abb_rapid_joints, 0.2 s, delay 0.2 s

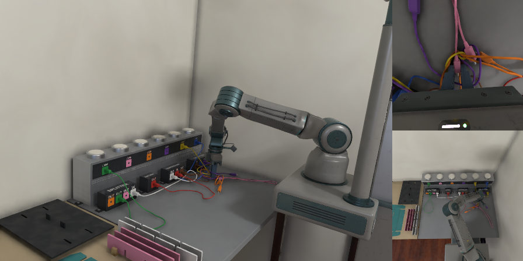R joints -30 74 -59 100 78 58 77, 574 -87 18, 1 1 -100, -66 75 0, 12. Torso joints 586. Camera -154 1229 573, 53 -82 -22, -83 -55 8
MoveAbsJ [-30.0,74.0,-58.8,99.7,77.9,57.7,76.7], vmax, fine, tool0;
g_MoveTo 12.2;
Set_torso [585.9];

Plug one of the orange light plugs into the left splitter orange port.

MoveAbsJ [-30.0,73.6,-59.1,100.0,77.5,57.9,76.6], vmax, fine, tool0;
g_MoveTo 6.9;
